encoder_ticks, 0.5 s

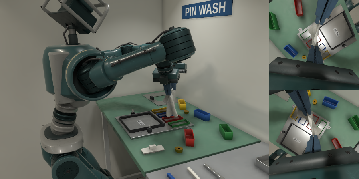R joints 121 48 -114 125 -86 60 34, 419 -126 184, 28 24 -93, 65 -76 0, 2. L joints 93 2 -82 63 102 -95 -77, 486 -63 185, -17 -15 -97, -65 76 -1, 2. Torso joints 400. Base. Camera -121 -983 484, 38 89 -27, 91 -40 -4
3422,2595,750,3468,1069,2733,2440,2,3107,2068,1113,2761,3208,964,1174,2,400,0,0,2048

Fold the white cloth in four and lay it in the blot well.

3423,2594,750,3467,1070,2735,2441,0,3107,2069,1113,2761,3207,964,1173,0,400,1,1,2019
